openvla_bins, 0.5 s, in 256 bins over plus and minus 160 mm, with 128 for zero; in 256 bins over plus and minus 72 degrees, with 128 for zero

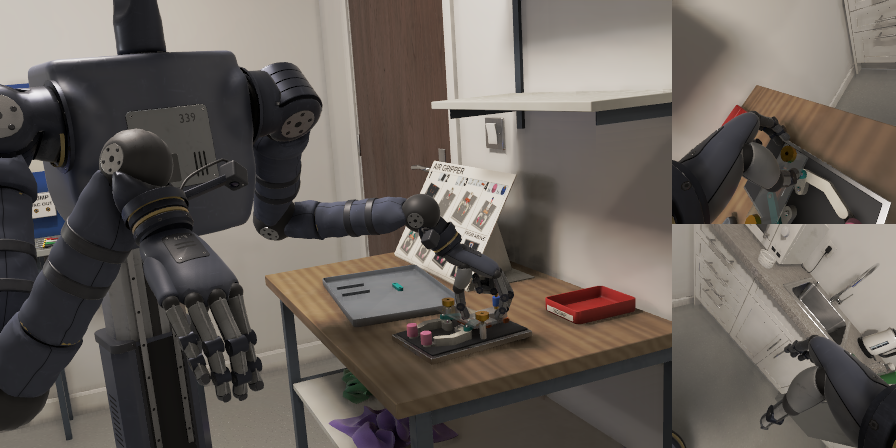R -114 137 677, 9 97 21, 60 11 -79, 96, tips 15 -12 123, 21 106 124, 4 106 125, -13 107 122, -28 104 102. L 277 167 1302, 9 97 21, -98 5 17, 45, tips 15 -17 124, 24 -77 125, 7 -77 125, -10 -40 65, -22 -40 59. Base. Camera 524, -9 -97 -20

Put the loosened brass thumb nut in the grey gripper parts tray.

128 128 128 128 128 128 255 128 128 128 128 128 128 128 128 128 128 128 128 128 128 128 128 128 128 137 210 145 119 128 128 128 128 128 128 128 128 128 128 128 128 128 128 128 128 128 128
